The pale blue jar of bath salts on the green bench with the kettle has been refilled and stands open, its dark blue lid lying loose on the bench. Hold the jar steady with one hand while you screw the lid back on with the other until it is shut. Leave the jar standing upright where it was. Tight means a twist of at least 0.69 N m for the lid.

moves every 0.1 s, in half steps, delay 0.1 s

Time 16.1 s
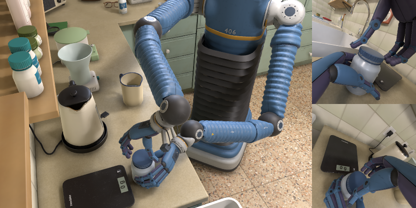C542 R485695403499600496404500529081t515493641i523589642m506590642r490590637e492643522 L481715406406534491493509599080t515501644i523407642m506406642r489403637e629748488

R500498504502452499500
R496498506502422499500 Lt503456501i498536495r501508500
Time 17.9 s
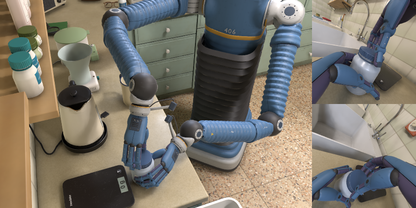C542 R484695404501600501452501412064t513504644i524584642m506583642r490580638e459645544 L480715406407534491494510599080t514501644i523407642m506405642r490402637e629748488

R506502500499616503500t505521502i498483497m500490498
R506500500500618504500t504519502i498485498m500491498
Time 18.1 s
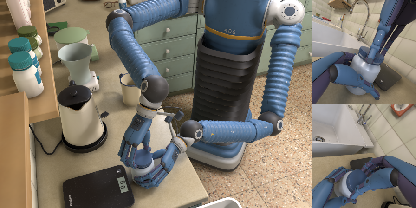C542 R485695404502600500428501431065t514503644i524584642m506583642r490578638e462645542 L480715406407534491494510599080t514501644i523407642m506405642r490402637e629748488

R506500500502618504500t503518502i498487498m500493499e618498415
R506500500501614502500t502517503i499488499m500495500
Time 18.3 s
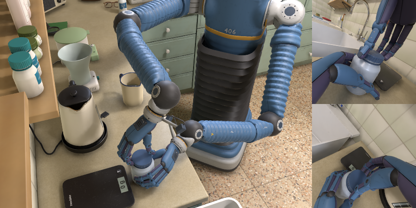C542 R485695404501600500406501466066t515502643i523583642m506582642r490577638e471643535 L480715406407534491494510599080t514501644i523407642m506405642r490402637e628748488

R504500500502596504500t502515503i499489499m500496500
R503500503502572504500t501510502i499493499m500497499
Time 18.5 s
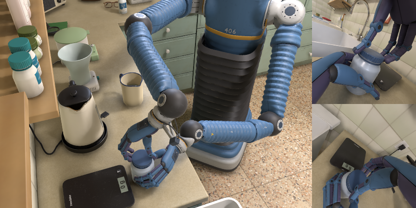C542 R485695403501600500401501512066t515501643i523583642m506582642r490577638e488643524 L480715406406534491494510599080t514501644i523407642m506405642r490402637e628747488

R502498504501540502500t501502501i499498500m500499500
Rt501500500i500501500m500500499r500501500 L502494504
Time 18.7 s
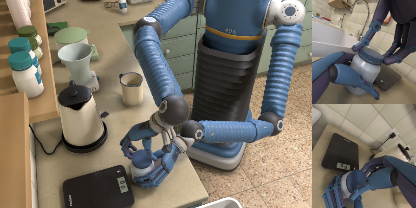C542 R486695403501600500404501527067t515501643i523584642m506582642r490577638e492644522 L480715406406534491494510599080t514501644i523407642m506405642r490402637e628747488

Rm500501500
Rt500501500i500501500r500502500
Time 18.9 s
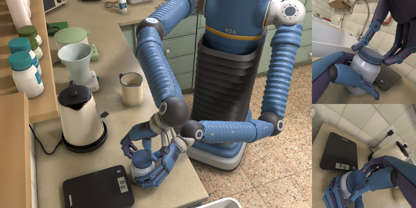C542 R486696403501600500404501529069t515499643i523584642m506582642r490577638e494645521 L480715406407534491494510599080t514501644i523407642m506405642r490402637e629748488

Rt501500500i500501500m500502500r500502500 Lt504456501r501507500
Rt500498500i500504500m500504500r500504500 L501494502
R500498504t500494499i500506500m500506500r500509500
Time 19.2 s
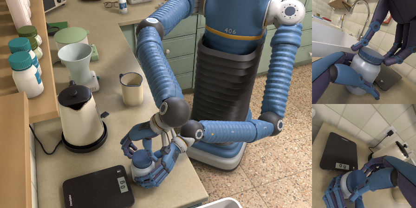C542 R486696403500600500404500529070t515499642i523585642m506583642r490579638e494645521 L480715406407534491494510599079t514500644i523407642m506405642r490402637e629748488

Rt500494498r500510500
R502496504t500495499i500501500
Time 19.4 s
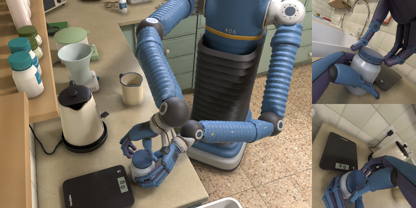C542 R486696403500600500404500529079t515495642i523590642m506588642r490585638e494645521 L480715406407534491494510599079t515500645i523407642m506406642r490402637e629748488

Rt500499500
hold
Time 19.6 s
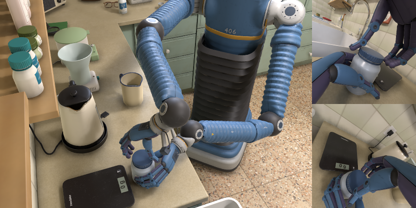C542 R486696403500600500404500529082t515492641i523590642m506589642r490589638e494645521 L480715406407534491493509599079t515500644i523407642m506406642r490402637e629748488

R502496504500492500500
R500496504500466500500t500501500
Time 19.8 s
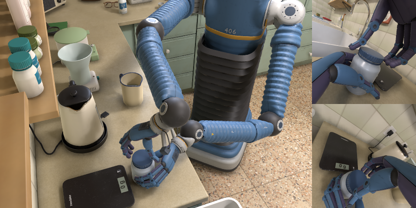C542 R486696403500600500404500529082t515492641i523590642m506589642r490590638e494645521 L480715406406534491493509599079t515500644i523407642m506406642r490402637e629748488

R496496506500436500500
R492496508500408500500
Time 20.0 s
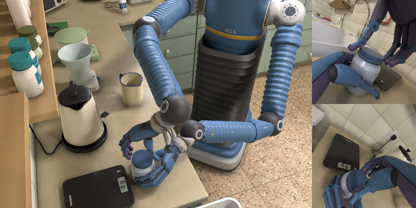C542 R486696403500600501401500513081t515493641i523590642m506589642r490590638e491644523 L480715406406534491493509599079t515500644i523407642m506406642r490402637e628748488

R493496505499392498500
R493496505499384498500
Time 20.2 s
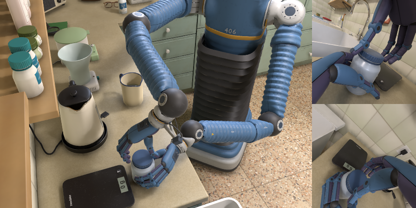C542 R485696404499600501403500478081t515493641i523590642m506589642r490590638e480642529 L481715406406534491493509599079t515500644i523407642m506406642r490402637e629748488

R495496504499384498500
R496494502497392497500
